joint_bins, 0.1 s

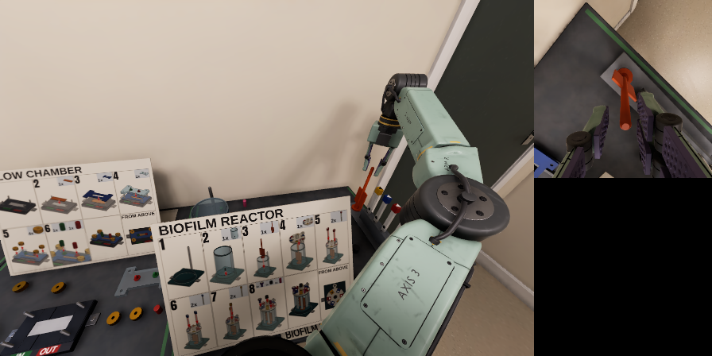R joints 59 108 -82 47 -82 108 28, 761 -363 204, -1 0 -100, -60 -80 0, 26. Torso joints 599. Base. Camera 243 -1 543, 80 0 -60, 0 -100 0

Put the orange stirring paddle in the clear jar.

129 126 128 131 128 126 130 56 128 128 128 128
